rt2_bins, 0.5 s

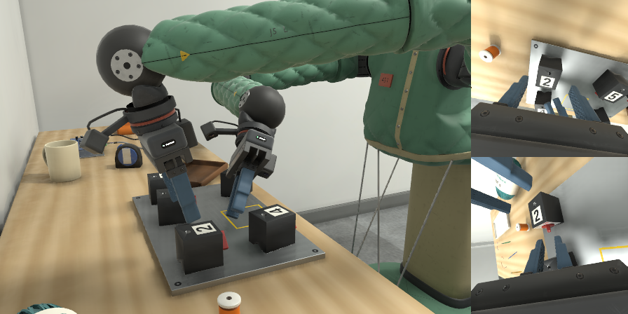R 853 395 876, 50 56 -67, 0 -77 -64, 20. L 948 424 913, -26 0 -97, 0 -100 0, 74. Camera 1074 946 1130, -36 -89 -27, -93 38 -2

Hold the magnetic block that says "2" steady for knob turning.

0 131 133 123 130 127 128 209 120 129 99 128 128 128 83
